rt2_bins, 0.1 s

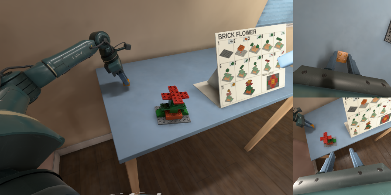R 427 -88 312, 45 38 -81, 63 -77 -1, 46. L 540 393 50, 25 -28 -93, -73 -68 1, 30. Base. Head 29 40. Camera 104 41 412, 67 36 -65, 48 -88 0

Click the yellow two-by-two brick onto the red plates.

0 128 128 128 128 128 128 148 125 113 136 128 128 124 255 128 128 128 128 128
